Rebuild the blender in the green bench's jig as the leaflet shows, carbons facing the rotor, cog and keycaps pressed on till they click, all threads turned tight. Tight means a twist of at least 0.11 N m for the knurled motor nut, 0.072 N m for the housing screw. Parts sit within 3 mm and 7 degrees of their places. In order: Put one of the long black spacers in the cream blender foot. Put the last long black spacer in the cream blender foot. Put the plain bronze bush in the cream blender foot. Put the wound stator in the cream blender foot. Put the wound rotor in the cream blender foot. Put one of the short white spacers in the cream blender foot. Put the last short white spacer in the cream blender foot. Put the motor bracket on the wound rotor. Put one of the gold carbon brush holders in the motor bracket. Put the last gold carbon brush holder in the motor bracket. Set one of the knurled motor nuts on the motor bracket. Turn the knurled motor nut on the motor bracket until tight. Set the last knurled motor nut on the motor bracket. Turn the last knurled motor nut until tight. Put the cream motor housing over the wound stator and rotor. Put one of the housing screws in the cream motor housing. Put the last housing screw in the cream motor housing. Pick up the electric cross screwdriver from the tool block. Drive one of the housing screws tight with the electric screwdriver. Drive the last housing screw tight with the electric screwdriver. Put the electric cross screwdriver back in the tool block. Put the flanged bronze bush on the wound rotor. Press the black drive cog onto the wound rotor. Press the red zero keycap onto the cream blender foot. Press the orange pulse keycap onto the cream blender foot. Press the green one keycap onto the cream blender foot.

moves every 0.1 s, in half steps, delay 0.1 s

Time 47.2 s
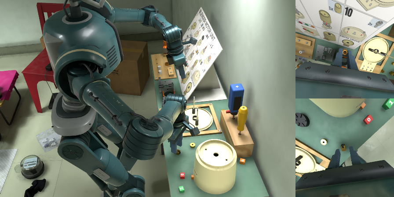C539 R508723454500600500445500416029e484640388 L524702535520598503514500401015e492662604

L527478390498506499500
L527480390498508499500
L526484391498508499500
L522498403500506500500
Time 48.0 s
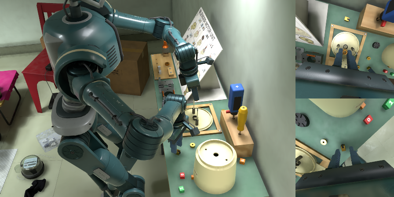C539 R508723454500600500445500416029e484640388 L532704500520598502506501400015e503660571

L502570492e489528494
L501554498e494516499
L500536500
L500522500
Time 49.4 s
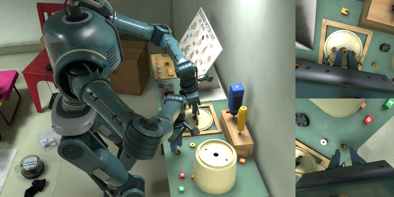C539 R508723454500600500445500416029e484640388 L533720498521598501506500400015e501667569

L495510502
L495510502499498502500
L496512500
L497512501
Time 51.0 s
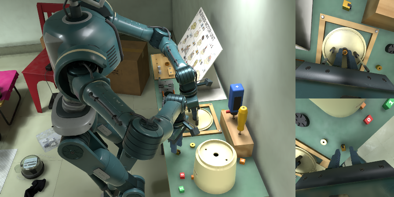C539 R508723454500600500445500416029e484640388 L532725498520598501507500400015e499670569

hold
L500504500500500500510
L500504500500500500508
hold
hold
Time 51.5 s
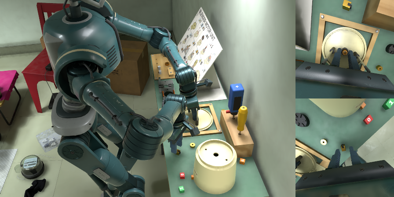C539 R508723454500600500445500416029e484640388 L532726498520598502507500400023e499670569

L498492499
L500480500
L499460502
L498440504
L498422504
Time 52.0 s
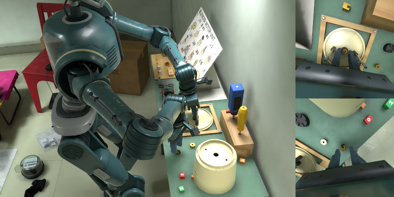C539 R508723454500600500445500416029e484640388 L532722498520598501507500400023e500669569

L497414505501500503500e517456507
L492422511e514460512
L485444519501500503500
L476474533499500506540
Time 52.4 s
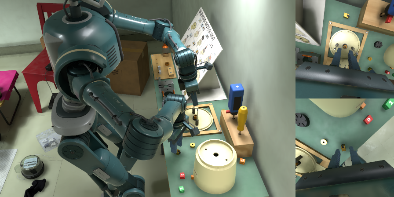C539 R508723454500600500445500416029e484640388 L530705500519598501507500400023e503661571

L463500548500500509540
L451522562499500511540
L441534573500500513540
L437540580500500513540
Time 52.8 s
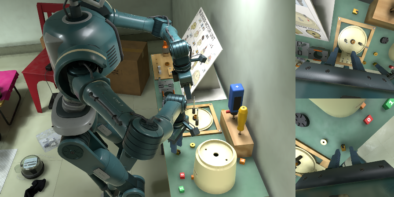C539 R508723454500600500445500416029e484640388 L523704509514599501506500400045e501663581

L436542582500500513540
L444538572500500513540
L453530559501500512532
L467522541501502507500
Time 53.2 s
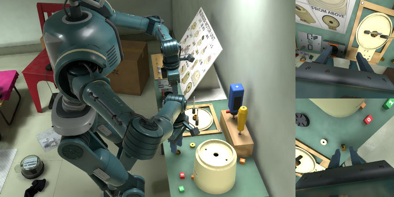C539 R508723454500600500445500416029e484640388 L510712525505600500506500400081e492669597

L478514529502500505500
L486508518500500504500
L492506511
L496504507
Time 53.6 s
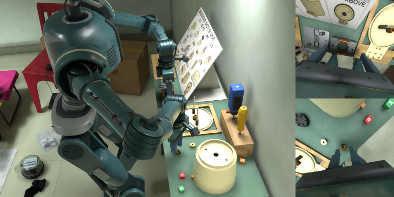C539 R508723454500600500445500416029e484640388 L505715532501600500506500400104e487670604

hold
hold
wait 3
L504512502
L505524503
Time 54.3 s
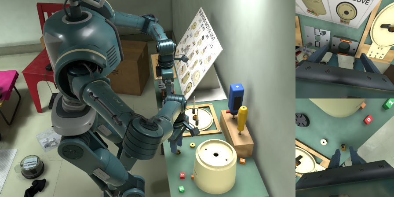C539 R508723454500600500445500416029e484640388 L504716533500600500506500400104e487670605

L504540505e494506503
L503548504
L501542503
L499530502
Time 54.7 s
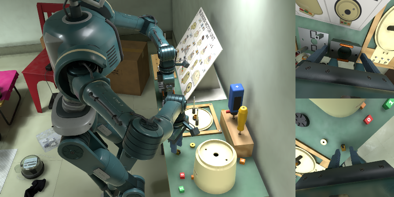C539 R508723454500600500445500416029e484640388 L505724534500600500506500400104e485672605

L502518501
L500512500
hold
hold
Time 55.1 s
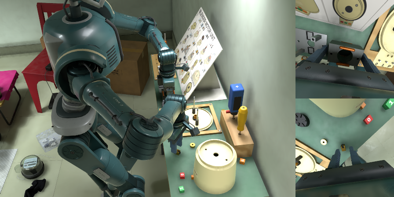C539 R508723454500600500445500416029e484640388 L505728534500600500506500400104e484674605

L500500500500500500460
L500500500500500500460
L500500500500500500460
L500500500500500500460
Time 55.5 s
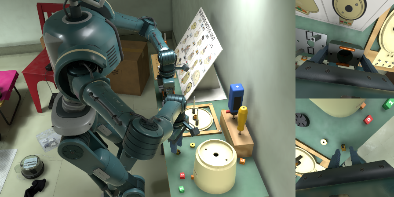C539 R508723454500600500445500416029e484640388 L505728534500600500506500400089e484674605

L500500500500500500490
L500500500500500500490
L500500500500500500490
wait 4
L504488497
L506474492
L517454482
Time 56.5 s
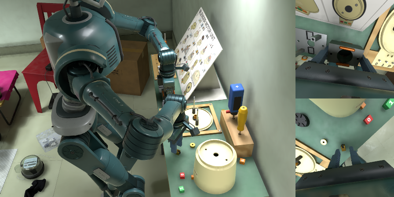C539 R508723454500600500445500416029e484640388 L506727533500600500506500400088e484674605

L526436473
L538422463
L545418454
L548418448e550454445
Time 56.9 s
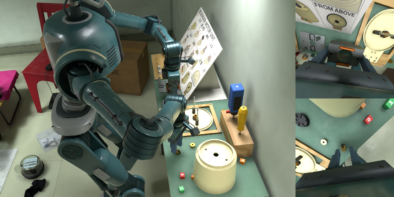C539 R508723454500600500445500416029e484640388 L512714527500600500506500400088e490670600

L551422446e551436446
L559434441e546436438
L565450433
L567468429500498500500
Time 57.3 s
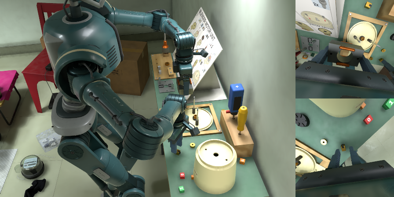C539 R508723454500600500445500416029e484640388 L523699515500600500506500400088e500659588

L566482431
L555498443
L543510457
L527514474
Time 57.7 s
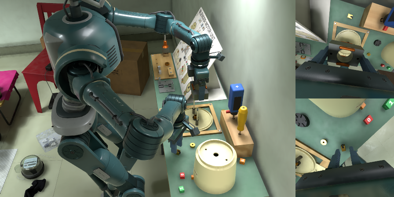C539 R508723454500600500445500416029e484640388 L536697502499600500507500400088e505653571

L517512484
L509508491
L506506494
hold
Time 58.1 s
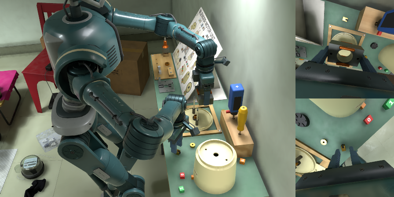C539 R508723454500600500445500416029e484640388 L539700499500600500507500400088e505654565

hold
hold
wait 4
L489496499
L479496498
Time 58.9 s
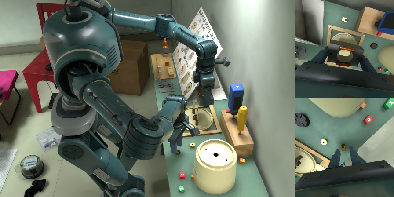C539 R508723454500600500445500416029e484640388 L539701499500600500507500400088e505654565

L468498497
L465500497498502499500
L471504498
L482508500
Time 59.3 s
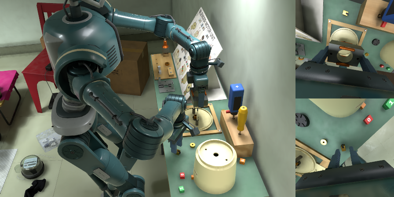C539 R508723454500600500445500416029e484640388 L533701498500600499506499400088e505656567

L493506501
L498504499
hold
L498498499
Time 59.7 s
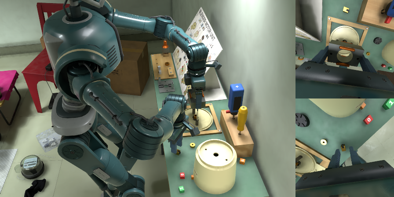C539 R508723454500600500445500416029e484640388 L532703498500600499506499400088e504657568

hold
hold
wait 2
L500498500499498502500
L500500500
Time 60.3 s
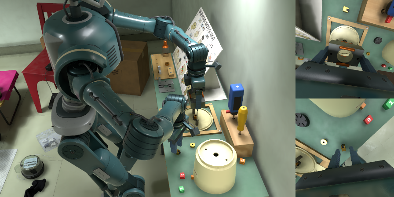C539 R508723454500600500445500416029e484640388 L531703498500600499506499400088e504658568

L500502500500500500500
hold
L498500499
L498500499
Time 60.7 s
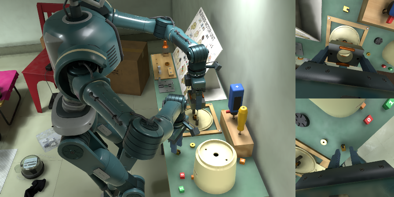C539 R508723454500600500445500416029e484640388 L532704498500600499506499400088e504658568

L500502500
L500504500
L500506500
L499506502
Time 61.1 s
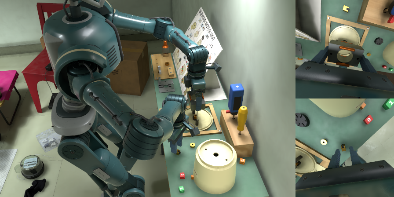C539 R508723454500600500445500416029e484640388 L532706498500600499506499400088e504659568

L499506502
L499504502
L500502500
L500500500
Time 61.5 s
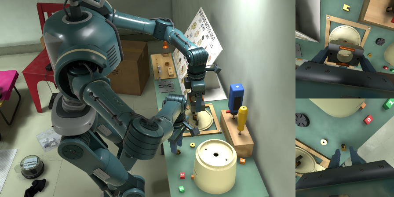C539 R508723454500600500445500416029e484640388 L532708498500600499506499400088e503660568

L498500499
hold
L499498497
L501498498
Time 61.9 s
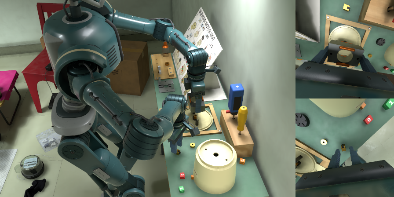C539 R508723454500600500445500416029e484640388 L531708498500600499506499400088e503660568

L501500498
L502500501
L499498502
L499498502
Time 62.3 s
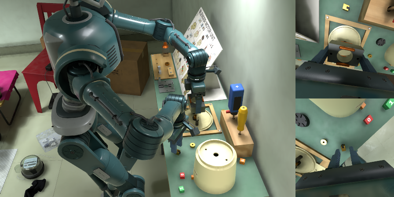C539 R508723454500600500445500416029e484640388 L532709498500600499506499400088e503660567

hold
hold
L498496499
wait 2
L500508500e501498503
L500520500e499504502
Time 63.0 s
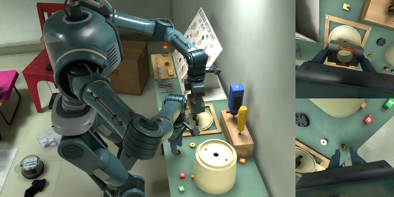C539 R508723454500600500445500416029e484640388 L531709498500600499506499400088e503661568

L499534502e495514502
L498538499e492520498
L498534499e494514499
L498522499
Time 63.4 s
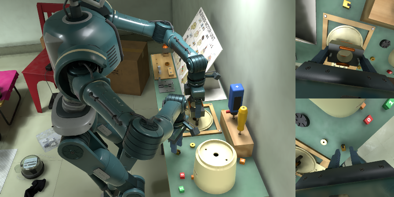C539 R508723454500600500445500416029e484640388 L531716498500600499506499400088e502663567

L500512500
L500506500
hold
hold
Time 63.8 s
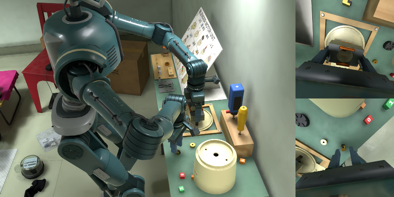C539 R508723454500600500445500416029e484640388 L531720498500600499507499400088e502665567

hold
L500500500500500500510
L500500500500500500507
hold
hold
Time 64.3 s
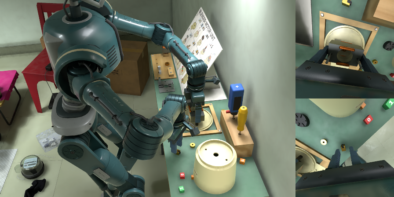C539 R508723454500600500445500416029e484640388 L531720498500600499506499400095e502665567

L499494502
L499482502
L500462500
L500440500
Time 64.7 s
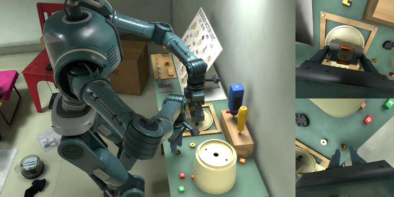C539 R508723454500600500445500416029e484640388 L531719498500600499507499400095e502664567

L500426504
L499422511
L496434525500498500460
L492454545500496500460e503478545
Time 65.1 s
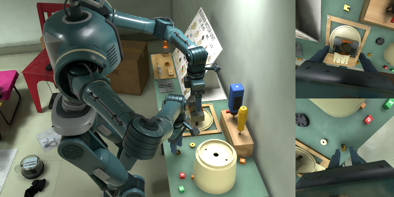C539 R508723454500600500445500416029e484640388 L531705499500600499506499400095e504658569

L488474570500496500460e495488570
L483484591500496500460
L480490602499494502460
L479492609501492503467
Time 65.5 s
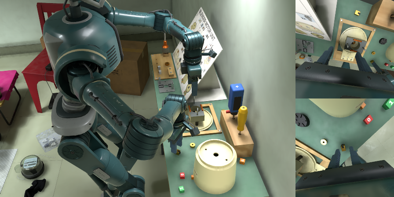C539 R508723454500600500445500416029e484640388 L529697512501600499509499400066e503656582

L479492609502494501500
L479492609502494501500
L478492610502494501500
L479492609502494501500e441486589
